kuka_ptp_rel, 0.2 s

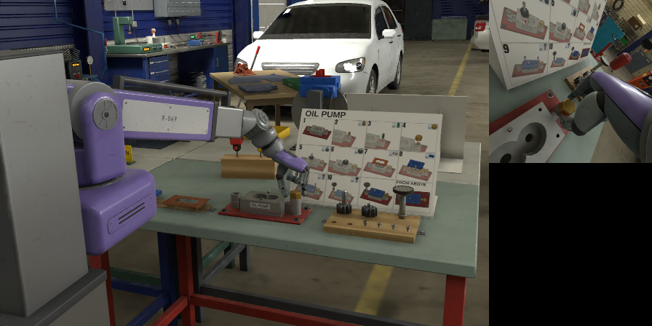R joints 17 77 94 -35 -59 68, 636 -265 73, 0 0 -100, 32 -95 0, 16, tips 12 22 122, 16 74 123, 7 33 72, -8 29 67, -17 31 58. Torso joints 659. Base. Camera -775 -639 563, 90 34 -27, 34 -94 -3

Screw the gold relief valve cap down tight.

PTP_REL {A1 0.04, A2 -0.04, A3 0.4, A4 -0.03, A5 0.03, A6 -0.21}
GRIP(21.1)
SET_thumb({thumb_x 1.2, thumb_y 0.3, thumb_z 0.0})
SET_index({index_x -0.9, index_y -2.0, index_z -0.8})
SET_middle({middle_x -1.0, middle_y 1.9, middle_z 7.1})
SET_ring({ring_x 0.0, ring_y 0.0, ring_z 1.2})
SET_little({little_x -0.2, little_y -0.1, little_z 1.9})
